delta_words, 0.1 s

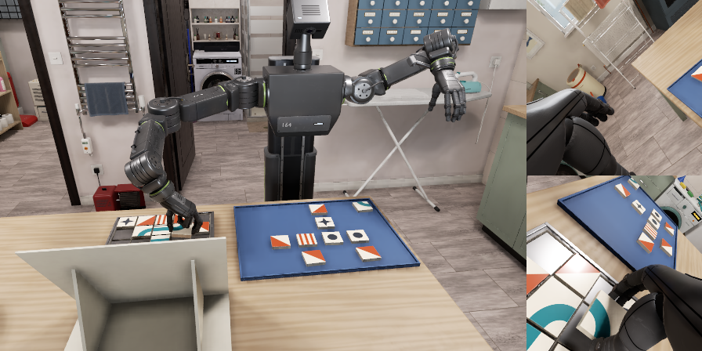R -216 558 820, -13 99 -1, 99 13 8, 46, tips 13 10 105, 20 68 106, 6 68 105, -8 35 48, -18 34 44. L 504 288 1005, 0 100 0, -13 0 99, 81, tips 13 10 103, 18 -89 104, 3 -90 105, -11 -90 102, -24 -88 86. Base. Camera 1475, 0 44 90, 100 0 0

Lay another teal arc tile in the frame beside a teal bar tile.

R left 11 down 8 away 1 ccw 2 tipleft 1 close 15t501512499i500493499m500494499r500500500l501499501 L right 0 tipaway 0 B500500500
